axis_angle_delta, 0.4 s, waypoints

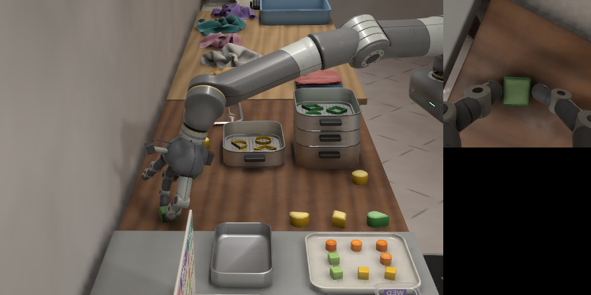R 876 247 36, 35 -2 -94, 16 -98 8, 36, tips 0 -31 176, 30 121 160, 0 28 178, -30 121 160. Base. Camera 972 1703 788, -14 -91 -39, -99 16 -2

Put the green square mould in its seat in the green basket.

position: 0.0 0.0 -0.4; rotation: 0.81 -0.29 -0.50 0.1; gripper: 1.6; thumb: 0.0 0.6 -0.1; index: 0.0 0.1 -0.1; middle: 0.0 -0.8 -0.1; ring: 0.0 0.1 -0.1
